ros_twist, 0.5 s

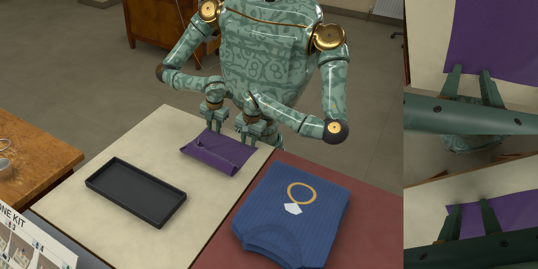R 295 -78 14, -1 -1 -100, -1 100 -1, 31. L 290 82 13, 0 -1 -100, 1 -100 1, 31. Base. Camera 1224 511 898, -63 -44 -64, -57 82 0

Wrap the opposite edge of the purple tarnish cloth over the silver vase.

right_twist: {linear: {x: -0.001, y: 0.006, z: -0.004}, angular: {x: 0.01, y: 0.00, z: 0.00}}
right_gripper: {position: 0.023}
left_twist: {linear: {x: -0.002, y: -0.008, z: 0.002}, angular: {x: 0.00, y: 0.00, z: 0.00}}
left_gripper: {position: 0.021}
cmd_vel: {linear: {x: 0.000, y: 0.000}, angular: {z: 0.000}}
